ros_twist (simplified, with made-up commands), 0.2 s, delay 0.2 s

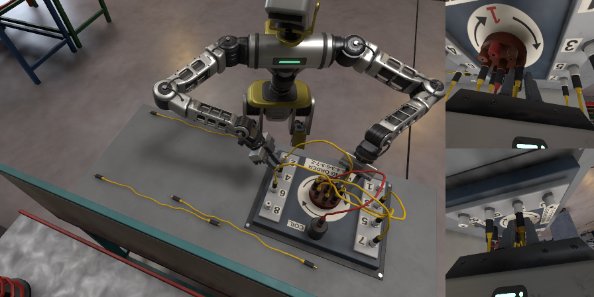R 393 -32 129, 22 61 -76, -94 33 -1, 21. L 481 194 135, 42 -33 -84, 62 78 1, 21. Base. Camera 985 -141 1033, -59 -9 -80, -7 100 -5

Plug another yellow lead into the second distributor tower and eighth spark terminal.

right_twist: {linear: {x: -0.022, y: -0.193, z: 0.122}, angular: {x: -0.32, y: 0.08, z: -0.01}}
right_gripper: {position: 0.021}
left_twist: {linear: {x: -0.105, y: 0.046, z: 0.186}, angular: {x: 0.05, y: 0.02, z: -0.12}}
left_gripper: {position: 0.021}
cmd_vel: {linear: {x: 0.000, y: 0.000}, angular: {z: 0.00}}
